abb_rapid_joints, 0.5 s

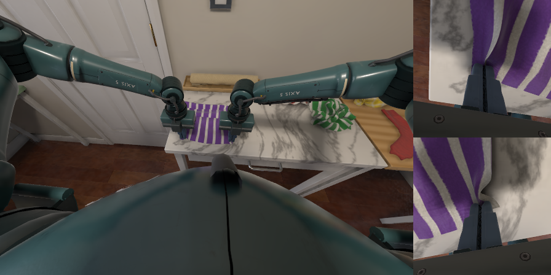R joints 95 22 -113 100 -88 68 -103, 424 -61 854, -1 0 -100, -1 -100 0, 2. L joints 101 33 -122 108 -88 62 -109, 419 134 854, 0 -1 -100, 0 -100 1, 2. Torso joints 382. Base. Head 6 54. Camera 101 7 1300, 58 6 -81, 10 -100 0
T_ROB_R: MoveAbsJ [94.9,21.9,-113.5,99.7,-88.2,67.9,-102.9], vmax, fine, tool0;
T_ROB_R: g_MoveTo 1.9;
T_ROB_L: MoveAbsJ [101.3,32.8,-122.2,107.5,-87.9,61.8,-108.8], vmax, fine, tool0;
T_ROB_L: g_MoveTo 1.7;
Set_torso [382.2];
Set_base [0.0,0.0,0.0];
Set_head [5.6,54.5];

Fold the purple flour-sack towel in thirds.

T_ROB_R: MoveAbsJ [100.0,23.0,-109.8,100.1,-83.9,73.0,-105.2], vmax, fine, tool0;
T_ROB_R: g_MoveTo 2.9;
T_ROB_L: MoveAbsJ [106.6,34.4,-118.2,107.4,-82.7,67.3,-111.9], vmax, fine, tool0;
T_ROB_L: g_MoveTo 2.8;
Set_base [0.1,-0.2,0.0];
Set_head [5.7,54.4];
